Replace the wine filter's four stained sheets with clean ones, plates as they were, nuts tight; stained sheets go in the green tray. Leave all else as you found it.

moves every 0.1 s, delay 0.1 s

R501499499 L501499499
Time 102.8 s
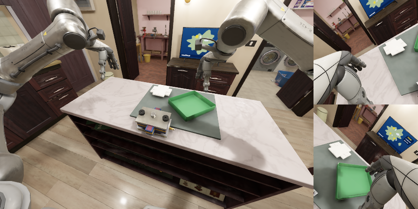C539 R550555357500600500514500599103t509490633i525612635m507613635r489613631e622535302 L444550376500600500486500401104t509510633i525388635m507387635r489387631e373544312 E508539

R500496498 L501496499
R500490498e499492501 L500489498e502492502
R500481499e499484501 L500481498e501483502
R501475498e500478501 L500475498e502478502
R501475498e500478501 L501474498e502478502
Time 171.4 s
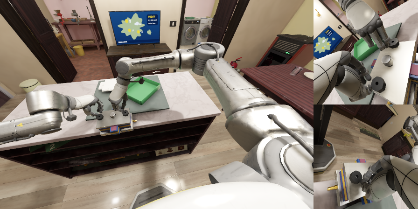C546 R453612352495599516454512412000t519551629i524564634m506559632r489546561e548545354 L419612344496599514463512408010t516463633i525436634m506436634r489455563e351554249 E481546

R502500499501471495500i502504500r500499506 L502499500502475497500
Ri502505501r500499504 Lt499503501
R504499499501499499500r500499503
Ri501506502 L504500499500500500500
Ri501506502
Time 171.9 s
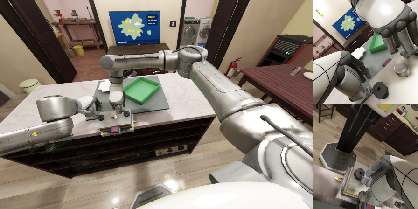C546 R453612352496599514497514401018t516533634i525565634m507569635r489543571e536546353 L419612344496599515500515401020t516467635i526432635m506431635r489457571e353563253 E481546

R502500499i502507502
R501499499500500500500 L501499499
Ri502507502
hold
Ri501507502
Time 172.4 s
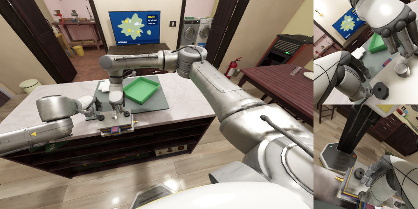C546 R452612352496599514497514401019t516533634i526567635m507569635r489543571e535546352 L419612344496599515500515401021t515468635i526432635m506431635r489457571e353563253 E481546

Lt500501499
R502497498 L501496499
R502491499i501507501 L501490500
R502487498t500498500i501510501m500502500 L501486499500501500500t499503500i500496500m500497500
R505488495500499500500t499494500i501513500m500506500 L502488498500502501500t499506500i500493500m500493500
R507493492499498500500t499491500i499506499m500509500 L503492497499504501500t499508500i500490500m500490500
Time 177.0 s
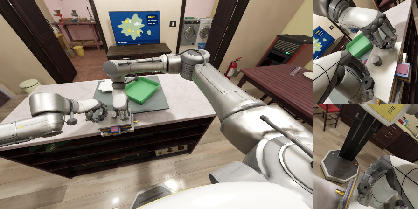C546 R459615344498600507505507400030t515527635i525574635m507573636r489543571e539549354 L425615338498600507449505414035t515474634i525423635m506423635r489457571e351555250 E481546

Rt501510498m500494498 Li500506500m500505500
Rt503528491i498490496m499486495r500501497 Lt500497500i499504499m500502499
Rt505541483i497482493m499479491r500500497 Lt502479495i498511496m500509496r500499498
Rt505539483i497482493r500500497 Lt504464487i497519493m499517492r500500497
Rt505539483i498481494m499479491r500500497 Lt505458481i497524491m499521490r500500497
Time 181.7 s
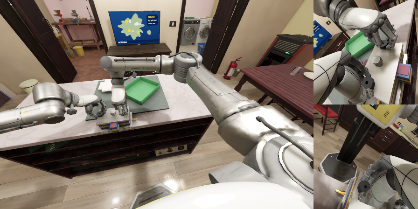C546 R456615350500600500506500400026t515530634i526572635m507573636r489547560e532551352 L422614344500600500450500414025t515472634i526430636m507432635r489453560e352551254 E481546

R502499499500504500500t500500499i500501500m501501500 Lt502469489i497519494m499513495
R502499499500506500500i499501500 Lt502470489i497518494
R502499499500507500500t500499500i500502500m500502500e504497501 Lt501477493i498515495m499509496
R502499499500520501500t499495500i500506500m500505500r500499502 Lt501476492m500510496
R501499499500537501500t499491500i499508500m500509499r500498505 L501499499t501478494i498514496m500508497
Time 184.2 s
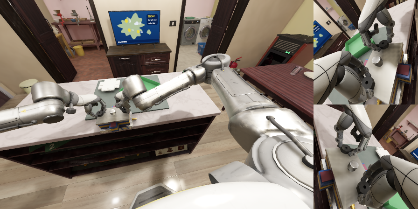C546 R456613350499600501425499566027t515528634i526572635m506571635r489543571e562554354 L421613344500600500450500414026t515472634i527429635m507431635r489453560e352551254 E481546

Rt505543480r500500497 Lt502472491i497517495m499511496
Rt505543480i497475491r500500497 Lt501472491
Rt505543480r500500497 Lt501473491
Rt505541482i496476492m500483492r500501497 Lt501473491
R501499499500490500500t504538483i495478492r500501497 Lt501474491m500510496
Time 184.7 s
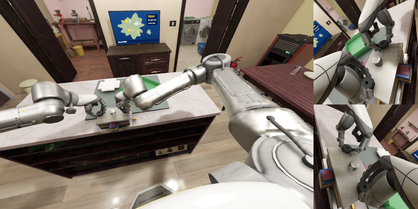C546 R456613350499600501424499564023t515530634i528571635m505569634r489544565e562554354 L421613344500600500450500414025t515472634i526430636m506432635r489453560e352551254 E481546

R501499499500475499500t504536485i495479493m500485493r500501497 Lt501474492i497516495
R501499499500464499500t503531488i496482494m501488495r500501497 Lt501474492
R501499499500461500500t503531489 Lt501474492
R501499499499460501500t503531488m500487495r500501499 Lt501475492
R502500499499460500500t503531489r500501499 Lt501475492m500509497
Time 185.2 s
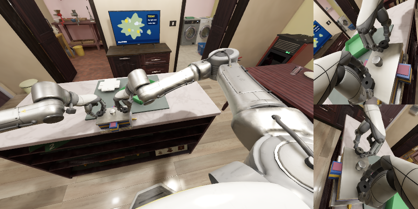C546 R456613350500600501403500525024t515530634i527572636m507570635r489545561e567548353 L421613344500600500450500414026t515472634i526430636m506432635r489453560e352551254 E481546

R502500499500461500500t503530489 Lt501475492i498515495
R501499499501462500500t503532488i496480493m500486494 Lt501475492
R501499499500461499500t503533487m500485494 Lt501474491i497517494m500511495
R501499499499460499500t503533487i497479493 Lt501470490i497518494m500512495
R502499498499460500500t503534486m500484493 Lt502467488i497520493m500514494
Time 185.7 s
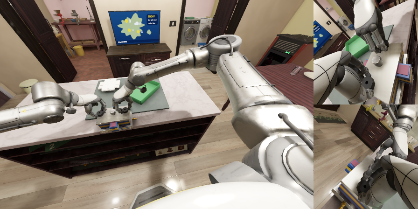C546 R456613350500600501410501456024t515530634i526572636m506570635r489546560e561539354 L422613344500600500450500414026t515472634i526429636m507431635r489453560e352551255 E481546

R502499498500461500500t503535486i497478493 Lt502468489m499513495
R502499498500471499500t503535486m499484493 Lt501475492i497516495m499509496
R502499498500485499500t503534486 Lt500475492i497515495
Rt503534487i496479493e492499500 Lt501474491i497516494m500510496
Rt503533487i496480493m500486494 Lt501471490i497518494m500511496
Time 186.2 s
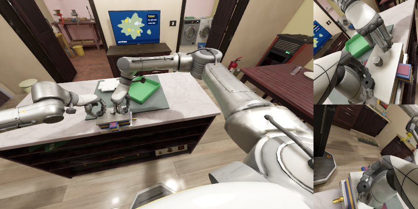C546 R456613350499600500447500415024t515530634i527572636m506570635r489546560e551549354 L422613344500600500450500414025t515472634i526429636m506431635r489453560e353551254 E481546

Rt503533487 Lt500476493i497515495m500509497
Rt503532488 Lt500475492
R503498499t502528490i497483494m500488495 L501497499t500478494i497514496m500508497
R503496499t502525492i497484495m500490496 L501495499t500481494i498513496m500507497
R503495499t501523493i497486496m500491497 L502495499t500481494
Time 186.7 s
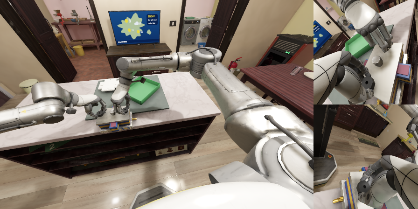C546 R456613350499600500447500415024t515530634i527572636m507570635r489546560e550548354 L422613344500600500450500414026t515472634i526429636m507431635r489453560e352551254 E481546

Rt501522494 L502495499t500480494i498514496m500508497
Rt501521494m500492497 Lt500478493i497515495m500509496
Rt501521494i498487496 Lt500478494m500508497
Rt501522493 Lt500481495i498513496m499507498
R504492500500501500500t501522493i498486496 L500492500500501500500t500480494
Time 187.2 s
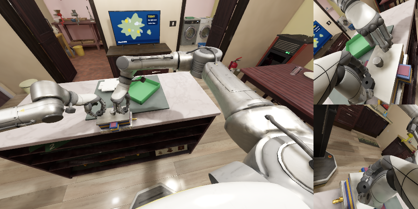C546 R456612350499600500448500415025t515529634i526572636m507570635r489546560e550548354 L422612344500600500450500414026t515472634i526429636m507431635r489453560e352550254 E481546

R506482501500502500500t501523493m499491497 L498481501t500480494
R513480503500507500500t501524492i498485495m499490496 L488478507500506501500t500479494i498514496m500508497
R520487506500514500500t502525492 L476485516500513501500t500480494i498513496m500507497
R525495509500518500500t502525492e533490498 L466492523500517500500t500478494i497514496m500508497
R528499511500519500500t502526491 L463495525500518500500t500475492i497515495m500509496
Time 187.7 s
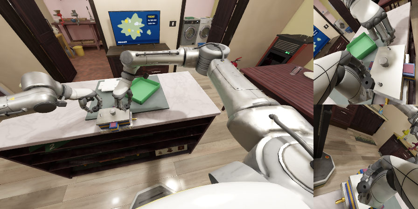C546 R460606351499600500439500421025t515529634i527572636m506569635r489546560e557544354 L416606347499600500442500419026t515472634i526429636m507431635r489453560e352544254 E481546

R528499511500519500500t502526491i497484495m500490496 L463495524500519500500t501472491i497517495m500511496
R529499510500519500500t502526491 L463495523500519500500t501471490i497517494m500511495
R528499510500519500500t502526491 L468495520500517501500t501471490
R528499510500519500500t502526491e533490490 L474496516500514501500t501472490
R526500508500517501500t502526491 L484497510500509501500t501472491i498516495m499510496
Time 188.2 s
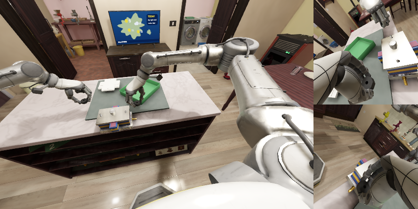C546 R474606357500600501416500446025t515529634i526572636m506570635r489546560e577539351 L396604360500600500419500442025t515472634i525430636m507432635r489453560e356545262 E481546

R521499506500514501500t502526491 L494498504t500473491
R514499503500508500500t501526491 L499499500t500474491m500509496
R506499501501503500500t501526491 Lt499483495i498511496m500505498
Rt501526491 Lt499484496i498511497m500504499
Rt501526491 Lt499484496i498510497
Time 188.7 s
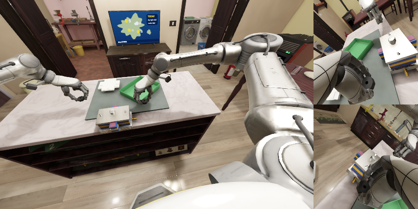C546 R483606360499600501406499465025t515529634i526572636m506570635r489546560e587535347 L391603363500600500414500449026t515472634i526430636m507431635r489453560e357546266 E481546

Rt501526491 Lt499484496i498511497m500505498
Rt501525491 Lt499483496m500506498
Rt501525491 Lt499480494i498513496m500507497
Rt501526491 L501498498t499478494
Rt501527491 Lt499479494m500507497
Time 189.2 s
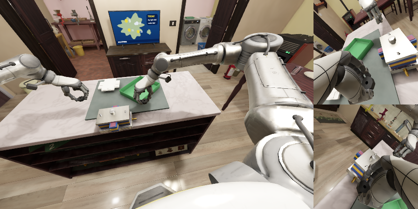C546 R483606360499600501406500465025t515529634i526572636m506569635r489546560e588535347 L392603363499600500414499448026t515472634i526429636m507431635r489453560e357546266 E481546

Rt501527491 Lt499478493i498514496
Rt501527491 Lt499478493
Rt501527491 Lt499478493m500508497
R501500499t501527491 Lt499478494
R501504499t501527491e497505501 L501504499t499479494e502506504
R501511499t501527491e497512501 L501511499t499479494e502514504
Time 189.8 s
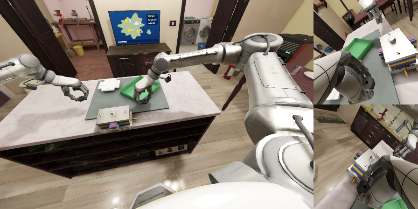C546 R483606360499600501406500465025t515529634i526572636m506570635r489546560e588535347 L392603363499600500414499448026t515472634i526429636m507431635r489453560e357546266 E481546

R501519499t501526491e497521501 L500519499t499479494i498513496m500507498e502522503
R500524499t501526491e497527502 L500524499t499480494e502526504
R500528499t501526491e497528502 L501528499t499480494e502527503
R501525499t501527491e497527502 L501525499t499481494e502526504
R501521499t501527491e498524501 L501521498t499481494e502524503
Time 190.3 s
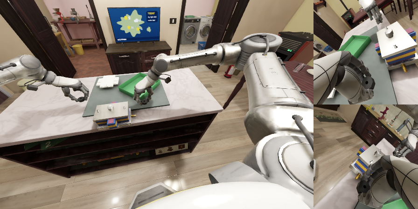C546 R483607360499600501406500465025t515529634i526572636m506569635r489546560e587536347 L391604363499600500414499448026t515472634i526429636m507431635r489453560e357547266 E481546

R501520498t501527491e498523501 L501519499t499481494i498512496e502523503
R501520498t501527491e498523501 L501520499t499480494e502523504
R501520499t501526491e498523501 L501520499t499479494i497513496e502523503
R501516500t501526491e498521501 L501516499t499478494m499508497e502521503
R501508499t501526491e498514501 L501508499t499478494e502514503
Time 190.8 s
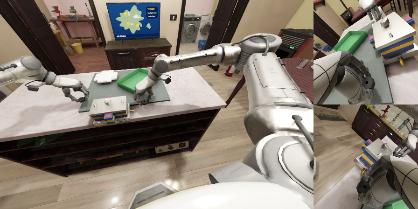C546 R483607360499600501406500465025t515529634i526572636m506570635r489546560e587536347 L392604363499600500414499448026t515472633i526430635m507431635r489453560e357547266 E481546

Rt501527491 Lt499478494
Rt501527491 Lt499478494
Rt501527491 Lt499478494
Rt501526491 Lt499479494
R500500500t501526491 Lt499479494
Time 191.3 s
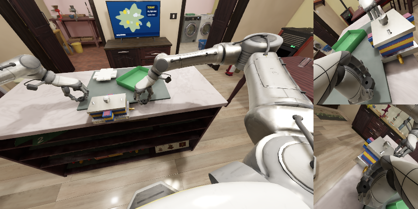C546 R483606360499600501406500465025t515529634i526572636m506570635r489546560e588535347 L392603363499600500414499448026t515472634i525429636m506431635r489453560e357547266 E481546

R500505500t501526491 L500504499t499479494
R499512500499501499500t501526491 L500512499501501499500t499479494m500507497
R499515500t501526491 L501516500t499479494
R499513500500500500500t501526491 L501514500t499479494
R501510499t501526491 L501510500t498479494
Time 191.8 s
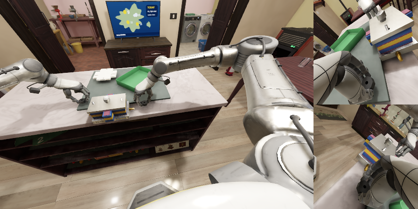C546 R482610361500600500406500466025t515529634i526572636m506569635r489546560e586538348 L391608363500600501414501449026t515472634i525429636m506432635r489453560e357549266 E481546

R501508499t501525492 L500508499t498480494i499512496
R501506499t500512497i499492498m500495498 L500505499t499490498i499506499m500503499
Rt500499500i500501500m500500501 Lt500501500i499500500m500500501
Rm500501500 L500503499i499499500m500499500
Ri500501500
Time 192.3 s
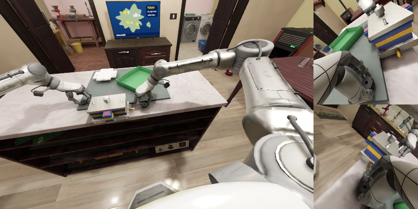C546 R482614361499600501406500465026t515528634i527572636m506570635r489546560e586540348 L391611363500600501414501449027t515473634i526429636m506431635r489453560e357551267 E481546

Rt500500499i500501500m500501500 Lt500501500i500499500m500499500
R501501499t500499500i500502500m500502500 Li500498500m500498500
Rt499495500i500506500m500506500r500499501 Lt499505500i500493500m500493500r500501501
Rt499491500i499508499m500511500r500498505 Lt498510500i500488500m500486500r500502505
Rt499493500i499509500r500499506 Lt498511500i500488500m500489500r500503507
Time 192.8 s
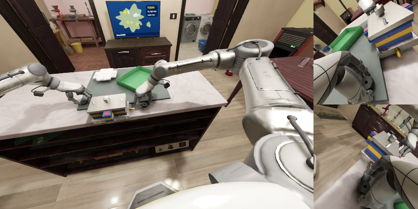C546 R482614361500600501406500465035t514524634i526576635m506575635r489546561e586540348 L391611363500600501414501449034t514475633i525425635m506425635r489454561e357552267 E481546

Rt499497500i499507500r500499506 Lt498510500i500490499m501495500r500502507
Ri499505500r500499506 Lt499508501i501494500r500501506
Rr500499505
Rm500500501 Lt500499501i500503501
Rt500505500i500498500m500499500 Lt501492499m500503499
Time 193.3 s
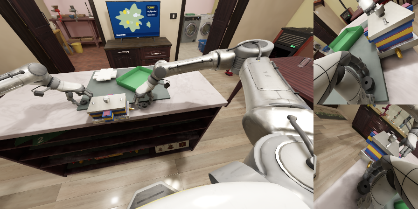C546 R482615361500600501406500465048t513519634i525585635m506582635r489543570e586540348 L392611363500600501414500449053t513484634i526413635m507418635r489457571e357551267 E481546

Rt501511499i500494500m500496499r500500498 Lt501481497i499508499m499508498r500499497
Rt501517497i500491499m500493498r500500497 Lt502472494i499513498m499512497r500500497
R500491499t502527493i499486498m500487497r500500497 L500494499t501480495i499513498r500500497
R500478499t502526491i499485497m500486496r500500497 L500482498t497515502i500498501m501493502r500501503
R501462499t498487503i501501501m501504502r500500503e500482497 L500466498t497519503m501491503e501483502
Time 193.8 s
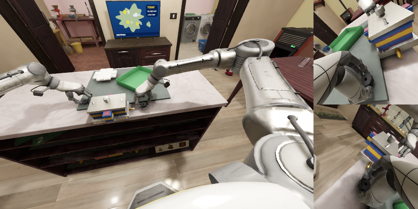C546 R482612361500600501406500465025t516535632i525578635m506575633r489544568e586540348 L392610363501600501414501449027t516466632i525422635m506425633r489456568e358551266 E481546

R501451498t497484503m501506503e500476496 L500454498t497519502i501496501m501491502r500500503e503478503
R500445498t497483502m500506502e499476496 L500449496t499505500m500498500e503478502
R497444498t499494500m500502500e496477497 L498449492t500498500e501479498
R492454497499503500500t500502500m500499500e493480498 L494458482499503500500m500502500e498482490
R487466495499508500500t501504500m500499500 L489468468499507500500i499501500
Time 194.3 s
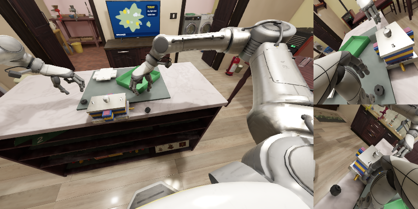C546 R481586361499600501406500466044t513519634i526579635m507580636r489544571e587527345 L390586361500600501414501450049t513482634i526418636m507417635r489457571e357540264 E481546

R485480494500513499500 L485480458500509500500t500499500
R485488494500517499500 L483489453500509500500
R484494494500519500500 L484495457499508499500
R483496494500519501500 L488497465499507499500
R482498493501519501500e486485499 L493499478499505500500
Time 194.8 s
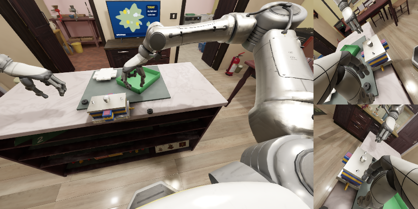C546 R473578358501600500400501492040t514522634i526579635m507579636r489544571e584518344 L383578340501600501407501462047t513481634i525419636m507418635r489457571e352535249 E481546

R481500493501519501500e483486500 L497499490
R481500492500519501500e481488501
R481500492500519500500e480493503
R481499492500519500500
R480499492500519501500
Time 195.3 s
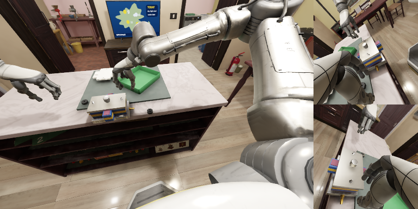C546 R463577355501600500404501527040t514522634i526579635m507579636r489544571e576511344 L381578336500600501406501466047t513481634i525419636m507418635r489457571e350534244 E481546

R480500492500519501500
R481500493500519500500
R481499493500519501500
R480499492501519501500
R480499492501519500500e465495500 L502499499
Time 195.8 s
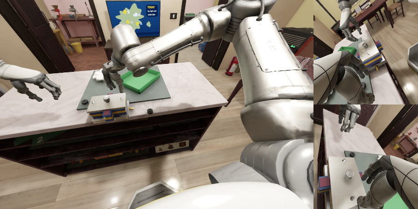C546 R452577351500600500419500558040t514522634i526579635m507579636r489544571e562510346 L381578336500600500406500465047t513481634i525419636m507418635r489457571e351534244 E481546

R481499492500519500500e464493498
R481499492500519500500
R481499493500519500500
R484504494500516500500
R489509495501511500500
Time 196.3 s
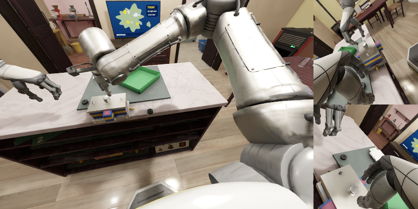C546 R441578348500600499443501582040t514522634i526579635m507579636r489544571e544507345 L381578336500600500406500465047t513481634i525419636m507418635r489457571e351534244 E481546

R495510497
R500505499500502501500
hold
R502499499500500500500
hold
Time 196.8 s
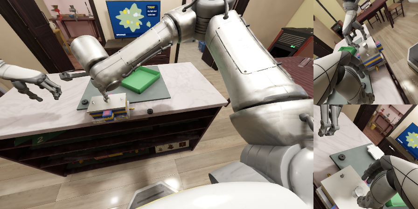C546 R439581347500600500450500587040t514522634i526579635m507579636r489544571e538509345 L382578336500600500406500466047t513481634i525419636m507418635r489457571e351534244 E481546

Lt500501500i500498500m499501499
R501499499 Lt498507501i498489501m499514492
Lt497518501i495479501m498528476
Lt496524499i494476499m500531456
Lt497521498i494482497m502518460
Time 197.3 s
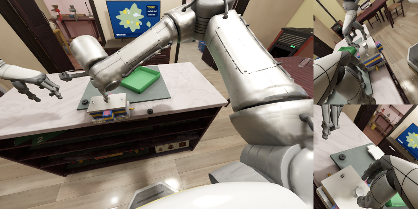C546 R439581347500600500450500586040t514522634i526579635m507579636r489544571e537508345 L381578336500600500406500465056t511494635i522401637m505442617r489457571e351534244 E481546

hold
Lm500502492
Li499499500m500500495
hold
hold
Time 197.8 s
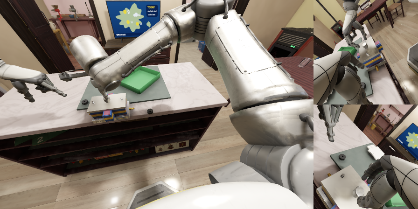C546 R439581347500600500450500586040t514522634i526579635m507579636r489544571e537508345 L381578336500600500406500465074t509510633i517388634m507454582r489457571e351534244 E481546

hold
hold
R502507498 Lt501495501i500502501
R502514498 Lt502491501i500506501
R502517498 Lt502489501i500509501
R502515499 Lt502490500i500509500
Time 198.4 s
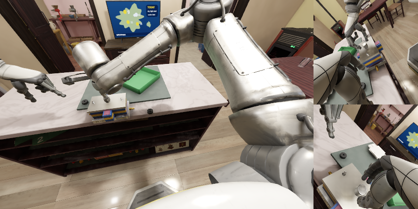C546 R439585347500600500450500586040t514522634i526579635m507579636r489544571e537510345 L381578336500600500406500465063t510503634i517395636m507453581r489457571e351534244 E481546

R502510499e498506502 Lt502490498
Re498501500 Lt502490495i500503498
Lt502491492i499504498
Rt500502500i500498500m500497500 Lt503491491i500507496
Rt501506500i500495500m500494500 Lt502491493i500509493
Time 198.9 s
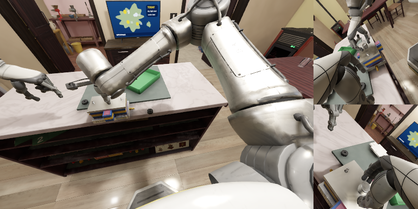C546 R439588346500600500450500586040t514522634i526579635m507579636r489544571e536513346 L382578336500600500406500465041t513486627i516405635m507453581r489457571e351534244 E481546

Ri500495500m500494500 Lt501497497i500509491
Rt501505500i500495500m500494500 Li500509492
Rt501505500i500495500m500494500 Lt500501499i500504495
Rt501505500i500495500m500494500 Li500504498
Rt500500499i500495500m500494500 Lt500499500
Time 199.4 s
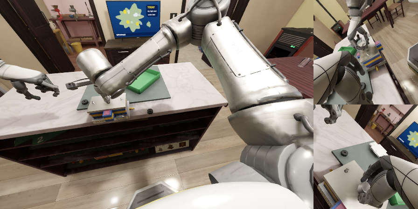C546 R439588346500600500450500586025t515529635i526571636m507570636r489544571e536513346 L382578336500600500406500465030t514481622i516419623m507453581r489457571e351534244 E481546

R501499500i500494500m500499499 Lt500498500
Rt501511497i499496498m500494497 Lt500500501
Rt503530491i498489496m499487494r500500498 Lt500495500i501506499m500500498r500500499
Rt504537487i497486495m499484493r500500497 Lt500500499i500501500m500500499r500499500
Rt504535487i498486495r500500497 Lt500501500r500500501
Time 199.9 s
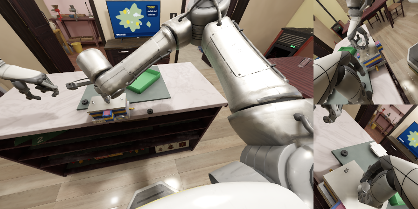C546 R439589347500600500450500586020t515531634i526568635m507567635r489544570e536513346 L382578336500600500406500465024t515478622i517424623m507453580r489457571e351534244 E481546

Rt504535486i497484494m499483492r500500497 Lt500499500m500500501r500500501
Rt505539483i497481493m499480491r500500497
Rt503533487i497485494m499484492r500500497
Rt503533487r500501497
Rt503533487r500501497
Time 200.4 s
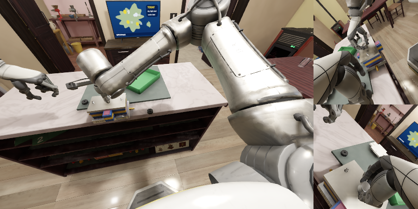C546 R439588347500600500450500586020t515531634i526568635m507568635r489544565e536513346 L381578336500600500406500465024t515477622i517422623m507453580r489456572e351534244 E481546

Rt504535486i498484494m499483492r500501497
Rt504539483i497481493m499481491
Rt505543480i497479492m499479490r500501498
Rt504536485i497483494m499482492
R501498499t503533487i497485495m499484493r500502499
R501492500t503535486i497484494m498483492
R501485500t503533487i497484494
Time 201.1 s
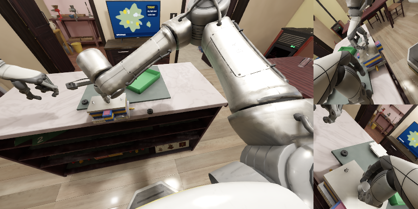C546 R439588347500600500450500586020t515532634i526568635m507568636r489546560e536513346 L381578336500600500406500465024t515477622i517422623m507453580r489457572e351534244 E481546

R501478500t504536484i497482493m499481491
R502475499t504540481i497480492m500479490
R502473499t505544478i497478491m499478488
R501475499t505544478
R501484499t505543479
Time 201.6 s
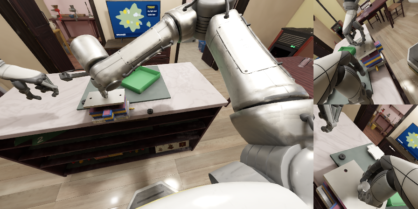C546 R439579347500600500450501586019t516532634i527568635m505567636r489547560e538507344 L382578336500600500406500465024t515477622i517422623m507453580r489456572e351534244 E481546

Rt504542479i495476490m506483491
R501497499t504542479
Rt504542479
R500496500t504542479
R494497509t504542479e493503500
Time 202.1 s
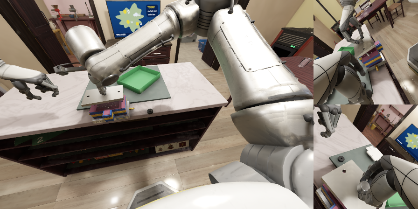C546 R439576347500600500450501586018t516533634i527569635m507566635r489547560e538506343 L382578336500600500406500465024t515477622i517422623m507453580r489456572e351534244 E481546

R485497520t504542479m498481491e488506500
R476498531500500501500t504542479e481510501
R470498538t504542479e476514501
R468497542501500502500t503542479i496475489m502481490e473516500
R468497542t503541479e470517498
